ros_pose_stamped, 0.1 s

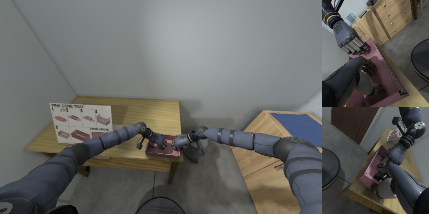R 453 -88 847, 1 0 -100, 1 100 0, 12, tips 15 35 124, 21 62 125, 4 62 124, -13 63 122, -28 63 109. L 468 52 817, 0 0 -100, 6 100 0, 45, tips 16 -17 124, 21 -77 125, 4 -76 125, -13 -78 121, -28 -80 109. Base. Camera 130 6 1542, 72 6 -70, 8 -100 0
right_pose: {position: {x: 0.4526, y: -0.0878, z: 0.8473}, orientation: {x: 0.005, y: 1.000, z: 0.002, w: 0.003}}
right_gripper: {position: 0.0125}
right_thumb: {thumb_x: 0.0151, thumb_y: 0.0346, thumb_z: 0.1237}
right_index: {index_x: 0.0209, index_y: 0.0617, index_z: 0.1247}
right_middle: {middle_x: 0.0043, middle_y: 0.0625, middle_z: 0.1245}
right_ring: {ring_x: -0.0125, ring_y: 0.0626, ring_z: 0.1217}
right_little: {little_x: -0.0280, little_y: 0.0625, little_z: 0.1093}
left_pose: {position: {x: 0.4678, y: 0.0518, z: 0.8169}, orientation: {x: 0.031, y: 1.000, z: 0.000, w: 0.002}}
left_gripper: {position: 0.0446}
left_thumb: {thumb_x: 0.0156, thumb_y: -0.0166, thumb_z: 0.1238}
left_index: {index_x: 0.0211, index_y: -0.0766, index_z: 0.1247}
left_middle: {middle_x: 0.0041, middle_y: -0.0759, middle_z: 0.1247}
left_ring: {ring_x: -0.0125, ring_y: -0.0776, ring_z: 0.1212}
left_little: {little_x: -0.0277, little_y: -0.0798, little_z: 0.1093}
base: {forward: 0.0000, left: 0.0000, turn_left: 0.000}

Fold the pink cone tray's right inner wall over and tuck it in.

right_pose: {position: {x: 0.4537, y: -0.0888, z: 0.8742}, orientation: {x: 0.005, y: 1.000, z: 0.002, w: 0.001}}
right_gripper: {position: 0.0342}
right_thumb: {thumb_x: 0.0151, thumb_y: 0.0186, thumb_z: 0.1237}
right_index: {index_x: 0.0209, index_y: 0.0756, index_z: 0.1247}
right_middle: {middle_x: 0.0043, middle_y: 0.0755, middle_z: 0.1245}
right_ring: {ring_x: -0.0125, ring_y: 0.0756, ring_z: 0.1217}
right_little: {little_x: -0.0290, little_y: 0.0775, little_z: 0.1093}
left_pose: {position: {x: 0.4661, y: 0.0542, z: 0.8070}, orientation: {x: 0.032, y: 0.999, z: 0.000, w: 0.000}}
left_gripper: {position: 0.0407}
left_thumb: {thumb_x: 0.0154, thumb_y: -0.0195, thumb_z: 0.1238}
left_index: {index_x: 0.0211, index_y: -0.0758, index_z: 0.1249}
left_middle: {middle_x: 0.0040, middle_y: -0.0765, middle_z: 0.1249}
left_ring: {ring_x: -0.0125, ring_y: -0.0777, ring_z: 0.1212}
left_little: {little_x: -0.0276, little_y: -0.0800, little_z: 0.1093}
base: {forward: 0.0000, left: 0.0000, turn_left: -0.001}
